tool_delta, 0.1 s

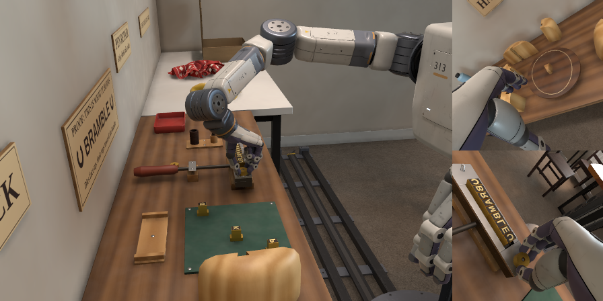R 28 471 913, 0 100 0, 84 0 55, 15, tips 14 31 124, 23 63 125, 5 60 124, -10 43 56, -22 42 51. L 242 269 337, 0 100 0, 96 0 29, 96, tips 15 12 123, 21 -106 124, 4 -106 125, -13 -107 122, -28 -104 102. Base. Camera 539, -1 42 91, 100 3 0

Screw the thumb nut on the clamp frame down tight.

R503501500500500501485t507516495i499491497m501494497r500500500l501499501 L501500500 B500500500
